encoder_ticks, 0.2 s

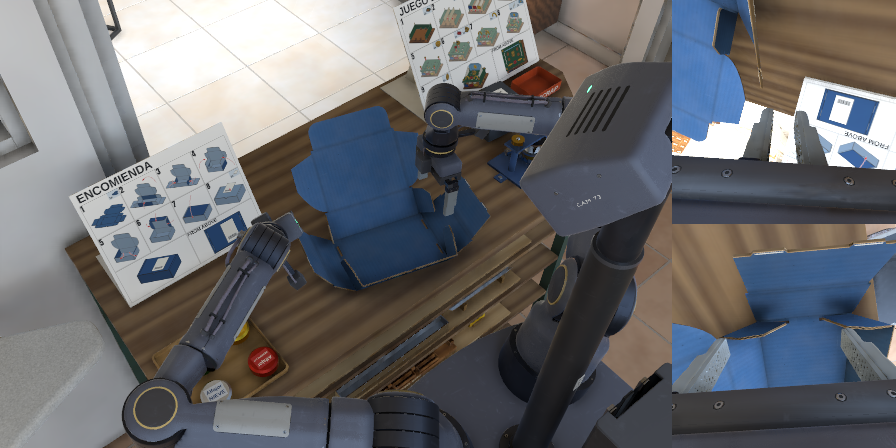R joints 47 58 78 96 -71 91 -32, 475 -242 108, -3 1 -100, -97 25 3, 109. L joints 48 69 83 110 -108 52 62, 568 99 138, 62 -42 -67, 24 91 -34, 20. Torso joints 540. Base. Camera -222 480 1150, 55 -36 -76, -59 -81 -3
2585,2703,2940,3145,1237,3085,1687,109,2590,2836,2998,3305,825,2641,2750,20,540,0,0,2048

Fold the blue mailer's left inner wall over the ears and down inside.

2584,2710,2928,3163,1235,3076,1709,109,2597,2826,2999,3322,821,2647,2759,10,540,0,0,2048
